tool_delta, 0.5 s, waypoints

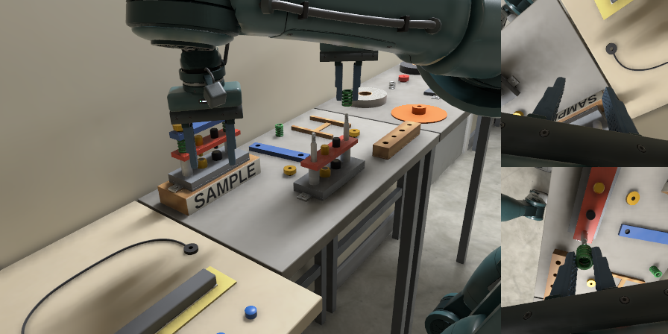R 181 283 868, 0 100 0, -98 0 20, 21. L -85 305 645, 0 100 0, -100 0 -6, 51. Base. Camera 456, -3 45 89, 100 7 0

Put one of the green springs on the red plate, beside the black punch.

R500500522500500500479 L500500500 B500500500
